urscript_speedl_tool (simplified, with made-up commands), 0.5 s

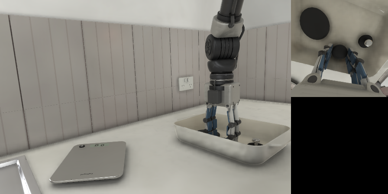R 212 221 577, 0 100 0, 66 0 -76, 52. Camera 264, -1 16 99, 100 6 0

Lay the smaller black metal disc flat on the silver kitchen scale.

speedl(in_tool([-0.087, -0.054, -0.156, 0.00, 0.00, 0.00]), a=5)
rq_move(163)
